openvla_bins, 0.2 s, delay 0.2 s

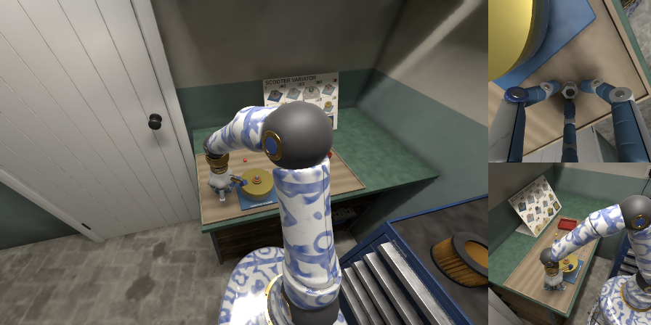R -82 122 728, 1 69 73, -82 42 -39, 33, tips 0 -25 147, 22 13 147, -21 12 146. Base. Head -8 47. Camera 645, 0 -69 -73

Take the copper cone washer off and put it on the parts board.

142 108 112 128 128 128 61 128 128 128 128 128 128 128 128 128 128 128 128 128 128
